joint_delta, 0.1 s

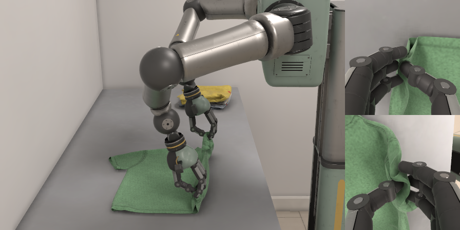R joints 87 39 -117 122 -66 3 -7, 301 -162 109, -34 5 -94, -94 5 34, 2, tips 0 -7 142, 23 4 144, 0 13 147, -23 6 145. L joints 83 36 -119 113 -66 1 -17, 318 177 66, -34 0 -94, 94 -4 -34, 0, tips 0 5 142, 23 -3 144, 0 -12 147, -23 -4 144. Torso joints 836. Base. Camera 196 1463 763, 13 -93 -33, -99 -13 -3

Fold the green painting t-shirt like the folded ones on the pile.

R503480502438491550437498t500505497i500499499m500491497r500499499 L501487503458491546473500t500494497i500500500m500508497r500501500 B500500500
